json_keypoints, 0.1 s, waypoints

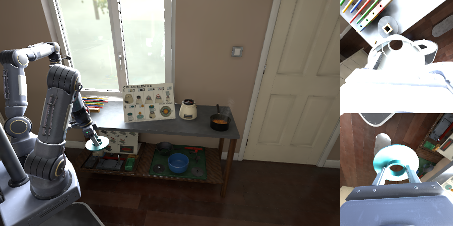R 342 -34 149, 23 -12 -97, 46 89 0, 55. L 413 498 367, 0 0 -100, -9 -100 0, 80. Base. Camera -33 -932 811, 65 59 -48, 67 -74 0
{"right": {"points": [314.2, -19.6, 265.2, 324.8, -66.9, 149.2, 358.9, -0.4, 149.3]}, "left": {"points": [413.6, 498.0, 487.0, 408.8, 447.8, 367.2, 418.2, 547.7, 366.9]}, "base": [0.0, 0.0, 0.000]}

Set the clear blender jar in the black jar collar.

{"right": {"points": [314.6, -20.0, 265.2, 327.3, -63.1, 149.2, 357.1, -4.9, 149.3]}, "left": {"points": [413.9, 498.1, 487.8, 408.8, 446.1, 368.0, 418.5, 549.4, 367.7]}, "base": [-10.0, -15.0, 0.009]}
